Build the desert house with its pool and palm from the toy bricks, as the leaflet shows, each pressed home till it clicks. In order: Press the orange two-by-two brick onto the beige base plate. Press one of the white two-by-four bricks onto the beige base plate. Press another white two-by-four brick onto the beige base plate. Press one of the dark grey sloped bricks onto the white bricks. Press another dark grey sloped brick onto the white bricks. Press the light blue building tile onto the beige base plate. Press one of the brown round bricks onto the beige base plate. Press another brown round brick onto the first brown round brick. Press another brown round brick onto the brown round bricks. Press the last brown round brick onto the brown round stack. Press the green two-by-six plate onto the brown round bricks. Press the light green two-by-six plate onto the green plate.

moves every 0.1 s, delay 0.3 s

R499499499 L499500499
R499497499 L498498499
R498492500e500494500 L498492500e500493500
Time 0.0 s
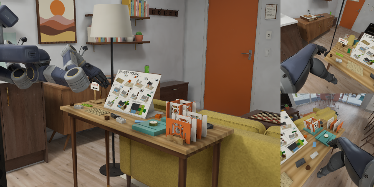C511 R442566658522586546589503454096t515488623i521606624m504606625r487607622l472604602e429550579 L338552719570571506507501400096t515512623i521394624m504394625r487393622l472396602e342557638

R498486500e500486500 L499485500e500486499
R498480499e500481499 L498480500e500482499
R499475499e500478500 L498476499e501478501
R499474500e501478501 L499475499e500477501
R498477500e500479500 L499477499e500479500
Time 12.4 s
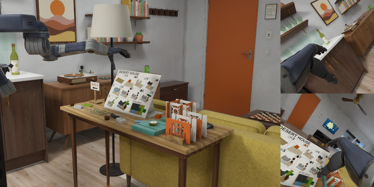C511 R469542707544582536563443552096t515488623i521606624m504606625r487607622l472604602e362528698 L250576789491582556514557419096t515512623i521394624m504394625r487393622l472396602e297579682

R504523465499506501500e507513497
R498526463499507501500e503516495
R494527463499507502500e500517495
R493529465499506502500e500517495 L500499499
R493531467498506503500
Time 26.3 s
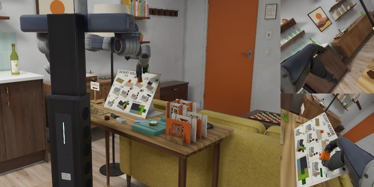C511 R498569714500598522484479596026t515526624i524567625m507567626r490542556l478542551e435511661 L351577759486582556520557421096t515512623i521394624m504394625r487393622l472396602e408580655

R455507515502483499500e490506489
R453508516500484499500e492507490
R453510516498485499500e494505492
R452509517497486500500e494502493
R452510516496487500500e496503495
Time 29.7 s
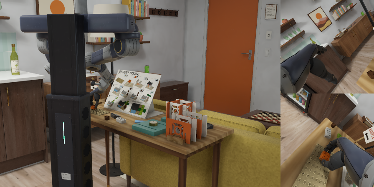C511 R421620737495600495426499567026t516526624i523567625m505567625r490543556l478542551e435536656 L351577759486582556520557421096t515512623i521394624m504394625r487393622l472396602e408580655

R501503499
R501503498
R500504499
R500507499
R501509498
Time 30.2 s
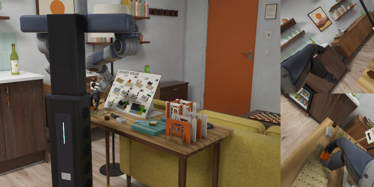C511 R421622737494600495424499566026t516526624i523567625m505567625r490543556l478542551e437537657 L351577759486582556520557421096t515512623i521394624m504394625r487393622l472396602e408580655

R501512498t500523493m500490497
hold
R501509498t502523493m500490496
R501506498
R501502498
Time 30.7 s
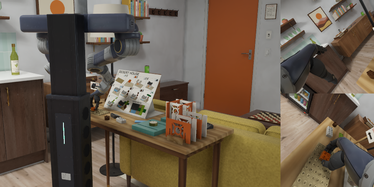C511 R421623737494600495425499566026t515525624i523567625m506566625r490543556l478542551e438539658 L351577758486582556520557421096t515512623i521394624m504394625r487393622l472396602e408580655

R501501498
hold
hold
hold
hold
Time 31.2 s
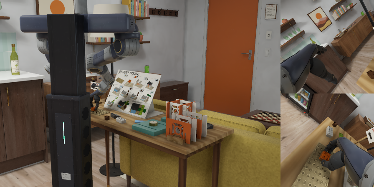C511 R421623737494600495424499566026t516525624i523567625m506566625r490543556l478542551e437539657 L351577759486582555520557421096t515512623i521394624m504394625r487393622l472396602e408580655

Lr500502500
Li501500500m501500500r500520501l501508504
Li502500500r501552487l503537506
Li502500500m502500500r502562457l507561486
Lr502541447l506553460
Ll504526456
Lr501501488l500503474
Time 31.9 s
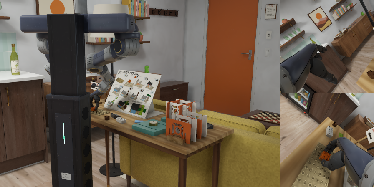C511 R421623737494600495424499566026t516525624i523567625m506566625r490543556l478542551e437538657 L351577759486582556520557421096t515512623i522395624m505394625r488433616l474421609e408580655

Lr500500498l500500492
Rt501518495i499492498m500492497 Lr500500498l501500498
R501500498t500506499i500497499m500497499 Lr500500496l501500496
R501499498t500499500i500501500m500501500 Lr500500498l500499497
Rt500498500i500502500m500502500 Lr500500499l500500498
Rt500497500i500503500m500503500 Ll500500499
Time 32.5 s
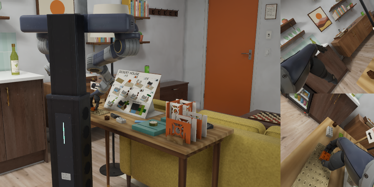C511 R421623737494600495424499566026t516525624i523567625m506566625r490543556l478542551e437538657 L351577759486582556520557421096t515512623i523394624m506394625r490460569l479462563e408580655

R500498499t500496500i500504500m500504500
R500497499t500495500i500505500m500505500r500498503l500498504
R500490499t500497500m500504500r500499503l500499503
R501482499r500498507l501498506
R501472499r500500504e491483498
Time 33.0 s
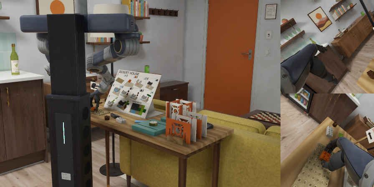C511 R421623737494600495424499566034t516522624i524571625m506570625r490543556l478542551e437538657 L351577759486582556520557421096t515512623i523394624m506394625r490460567l479461560e408580655

R501465499r500500504l500500503e490479499
R504460500r500500502l500500502e491479499
R510459501499502500500t500496500i500504500m500505500l500500502e493479499
R524462499499504499500t500488500i500513500m500513500r500500502e495480500
R537466494499506498500t500482500i500518500m500518500r500499501e495481499
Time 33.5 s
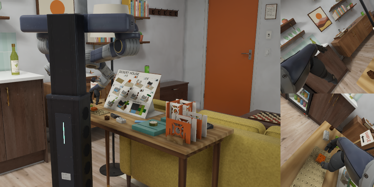C511 R421614737494600495425499566041t515519624i524574625m506574625r490541563l479539557e433532656 L351577759486582556520557421096t515512623i523394624m506394625r490460567l479461560e408580655

R544471486499507498500r500499501e495484498
R545475480499507498500e494488495
R545478476499508497500e495488496
R544480473499508497500e496489497
R544482472499509497500e497492497
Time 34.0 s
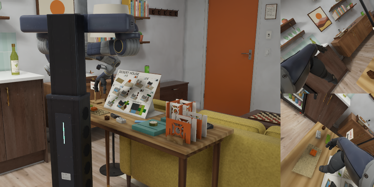C511 R436592735496600495430501572074t515503625i524591625m506591625r490540565l478539559e429521654 L351577759486582556520557421096t515512623i523394624m506394625r490460567l479461560e408580655

R544483471499509497500e498494498
R544484469499509497500e499491500
R544485468499510496500e502493502
R544485468499511496500e501494502
R544486467499511496500e504497505 L501499497t500496501i500507501m500504500
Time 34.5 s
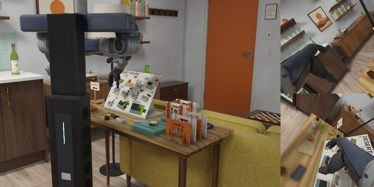C511 R460581721500600494443504582078t515500624i524593625m506593625r490540566l478539559e426515651 L351577759486582556520557421096t515512623i523394624m506394625r490460567l479461560e408579655

R543487466499511496500e505498507 L502500492499498498500t500488501i500508501m500512500
R542487467500512496500e507497509 L504498487497495496500i501507501m500512500
R542488466500512496500e509499511 L512500483496493494500t500494500i501505500m500505500
R543488465500512496500e512500512 L520502481495490493500t500498500i500502500m500501500r500500499
R542488465500513496500e514499515 L527506485494488491500t500491501i500506500m500504500r500499498l500500499
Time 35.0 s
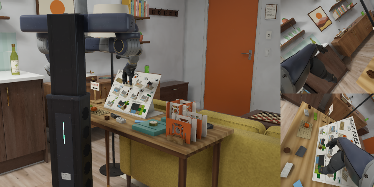C511 R483573704505600493461508592078t515500624i524593625m506593625r490540566l478539559e427512653 L351577757486582555522557421093t515507624i523401625m506399625r490460567l479461560e408580654

R542488465500514496500e516497517 L532511491494487490500t500499500i500502500m500502500r500499500l501500500
R541489465500514495500e521499518 L533516497494487491500i500501500
R541489465501514495500e523500520 L531520500493487491500r500500501l500500501
R540490464501514495500e529500522 L528523503493487491500
R540490464501515495500e532500522 L526525505493487492500
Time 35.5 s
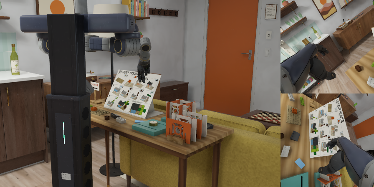C511 R506567685511599492486509599078t515500624i524593625m506593625r490540566l478539559e433511660 L363580750490589545545544422074t515496625i524408626m506408625r490459565l479461559e425573650

R540489464502515494500e538498521 L524526505492487493500
R539490463502515494500e541498520 L521527506491487494500
R539490463502516494500e544497518 L519526507491487495500e508471522
R539490463502517494500e546496515 L517526507490487495500
R538490462503517494500 L513526507489487496500
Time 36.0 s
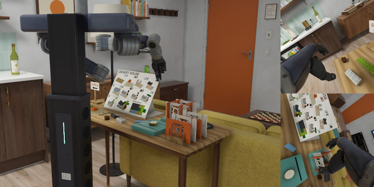C511 R529561666518598491514506599078t515500624i524593625m506593625r490540566l478539559e450510672 L378594751495595531569525432078t515500624i524407626m506407625r490459566l478461560e445550655

R537491462503517494500 L511525507489488497500
R537492462504517494500e550497505 L509523505490490498500
R537491462504517493500e548495501 L507519504491491498500
R536491463504517493500e544497498 L504513503493493499500
R534492464504517493500e541496493 L502508501496496499500
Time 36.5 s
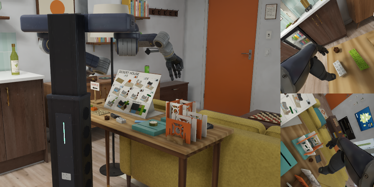C511 R551556646525596490545498589078t515500624i524593625m506593625r490540566l478539559e478508680 L388609755499599511585507448078t515500624i524407626m506407625r490459566l478461560e444543665

R532493464505517493500e538497492 L501504500498498499500
R532492464505517493500e535498491
R531493464505517493500e533498488
R530494465506517493500e530499488
R529494465506517493500e527499488 L499500499
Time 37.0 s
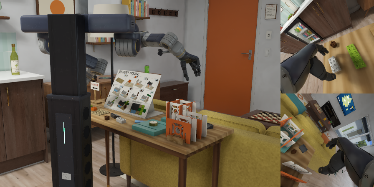C511 R571552627533594488570484570078t515500624i524593625m506593625r490540566l478539559e504505677 L390615756500600500590500457078t515500624i524407626m506407625r490459566l478461560e440544672

R529494465506516492500e526500487
R527494466506516492500e523501486
R526494466507517493500e520499487
R525494466507516493500e519498487
R524495466507516492500e518499486
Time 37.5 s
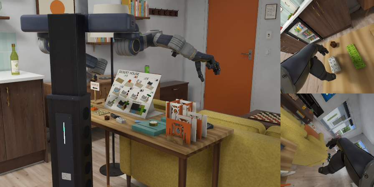C511 R589549607541590487585468542078t515500624i524593625m506593625r490540566l478539559e522504670 L390615756500600500590500457078t515500624i524407626m506407625r490459566l478461560e439544672

R522496465507516492500e517500486
R521497465508516493500e517501485
R518498464508516493500e517503483
R514500464508515492500e516503484
R506507467507513493500e514506485
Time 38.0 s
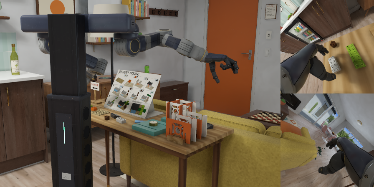C511 R603546589548586486588453510078t515500624i524593625m506593625r490540566l478539559e534503661 L390615756500600500590500457078t515500624i524407626m506407625r490459566l478461560e439544672

R498512473506511494500
R496509485504507497500
R497502494
R498499499
hold
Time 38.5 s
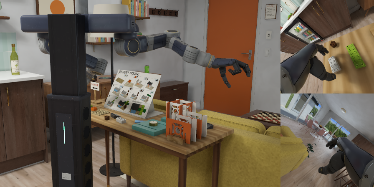C511 R610549571555582485580443480078t515500624i524593625m506593625r490540566l478539559e543506652 L390615756500600500590500457078t515500624i524407626m506407625r490459566l478461560e439544672

hold
hold
L498500499
R497499500
hold
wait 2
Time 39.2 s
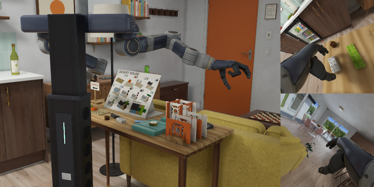C511 R609550570555582484579443478078t515500624i524593625m506593625r490540566l478539559e543506652 L390615756500600500590500457078t515500624i524407626m506407625r490459566l478461560e439544672

R499512499
R499524499e502520499
R499523499e502516499
R499515499
R498507499
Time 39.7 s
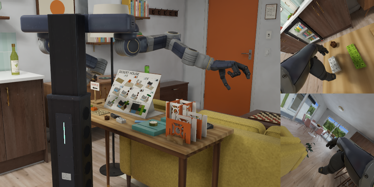C511 R609552570555582484579443478078t515500624i524593625m506593625r490540566l478539559e543508652 L390616756500600500590500457078t515500624i524407626m506407625r490459566l478461560e439544672

hold
hold
hold
L499507500
L500515501
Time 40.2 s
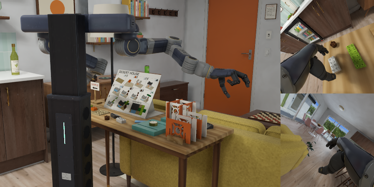C511 R609559570555582484579443478078t515500624i524593625m506593625r490540566l478539559e544514651 L390615756500600500590500457078t515500624i524407626m506407625r490459566l478461560e439544672

L499518500
L498516499t500497500i500503500m500503500
L499511499t500494501i500502500r500500499l501500499
L500507500t500497500i500502500r500501500
Lt500494500i500502500m500502500r500500499
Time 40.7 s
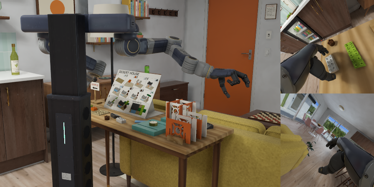C511 R609559570555582484579443478078t515500624i524593625m506593625r490540566l478539559e544514651 L390622757500600500590500457078t515500624i524407626m506407625r490459566l478461560e437547672

Lt500489500i500505500m500505500r500500497l500500498
Lt500502500i500501500m501500500r500499500l500500501
Lt500497500i500504500m500505500r500500501l500500501
Lt500502500i500504500m500501500
L499500499t500502500m499500500
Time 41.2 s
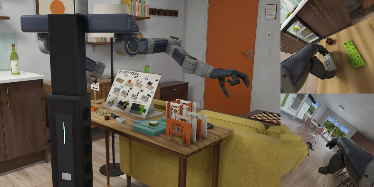C511 R609559570555582484579443478078t515500624i524593625m506593625r490540566l478539559e544514651 L390624757500600500590500457062t515489625i524412626m506412625r490460564l479461558e436549672

Lt500501500i500499500m500501500
Lt500488499i500505500m500506499r500500499l500500499
Lt501475497i499511499m500513498r500500497l500500497
Lt502468494i499516499m500516497l501500497
Lr500500497
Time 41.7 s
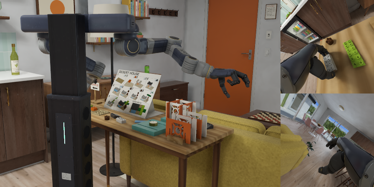C511 R609559570555582484579443478078t515500624i524593625m506593625r490540566l478539559e544514651 L390624757500600500590500457064t515493625i524415626m506414625r490460566l479461560e436549672

L499496499t502468493i499518498m500518496r500500497l501499498e502495501
L499489499l501500498
L499483499r500500497l500500498
L499479499r500500497l500500498
L499482499
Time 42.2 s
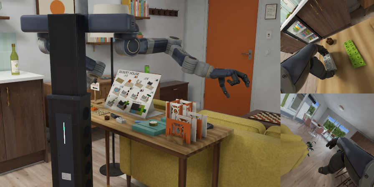C511 R609559570555582484579443478078t515500624i524593625m506593625r490540566l478539559e544514651 L390623757500600500590500457058t515489624i524416626m507416625r490460561l479460556e436549672

Lr500499498l500499498
L498498500
hold
Lr499499498l500499499
hold
